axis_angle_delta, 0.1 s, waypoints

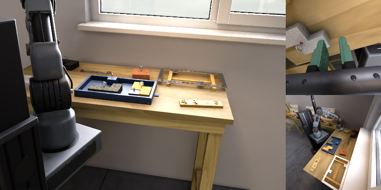R 345 335 101, 0 -1 -100, 9 -100 1, 24. Base. Camera -496 -576 497, 83 39 -41, 44 -90 4

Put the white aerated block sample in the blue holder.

position: -1.7 5.5 -0.2; rotation: 0.07 0.06 1.00 7.5
base: 0.0 0.0 0.0
